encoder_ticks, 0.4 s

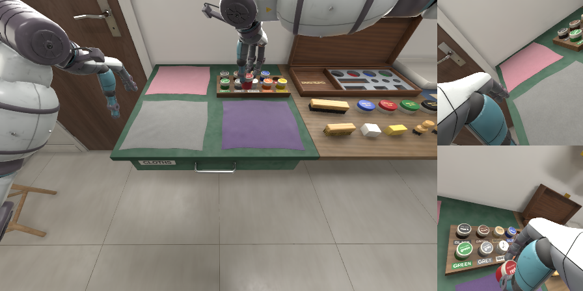R joints 143 32 -104 102 -112 93 -74, 810 -93 924, -1 0 -100, 80 -60 -1, 29, tips 21 28 153, 30 75 155, 6 78 155. L joints 71 47 -12 123 46 -102 32, 698 321 896, 0 0 -100, -100 0 0, 119, tips 21 13 152, 30 -130 154, 6 -130 154. Torso joints 278. Base. Camera 253 1 1220, 62 1 -79, 2 -100 0
3672,2408,869,3209,772,3107,1209,29,21,28,153,30,75,155,6,78,155,2857,2578,1907,3451,2570,883,2416,119,21,13,152,30,-130,154,6,-130,154,278,0,0,2048

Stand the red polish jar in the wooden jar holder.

3661,2443,862,3128,748,3053,1112,14,22,44,150,30,67,152,6,73,153,2857,2578,1907,3451,2570,882,2416,119,21,13,152,30,-130,154,6,-130,154,278,0,0,2048
